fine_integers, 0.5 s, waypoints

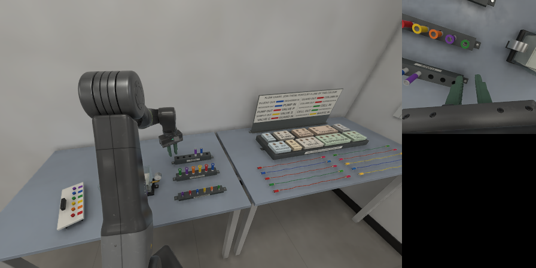R 459 -363 148, 0 0 -100, 13 99 0, 21. Base. Camera -103 -61 691, 62 -55 -56, -67 -74 0
45894,-36267,14773,-2030,-31346,-21,2105,0,0,0

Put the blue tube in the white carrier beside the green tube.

43873,-54938,11687,-2042,-31349,75,2105,0,1,0
